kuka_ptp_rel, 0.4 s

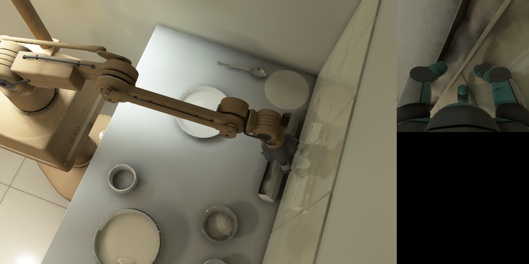R joints -5 77 98 -2 65 5, 906 71 972, 42 0 -91, 91 0 42, 50, tips 0 -41 123, 28 16 120, -28 16 120. Torso joints 138. Camera 774 -389 2203, -12 34 -93, 94 35 1

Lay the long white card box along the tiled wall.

PTP_REL {A1 -0.04, A2 -0.59, A3 0.54, A4 -0.01, A5 -0.06, A6 0.01}
GRIP(45.8)
SET_thumb({thumb_x 0.0, thumb_y 17.0, thumb_z -4.4})
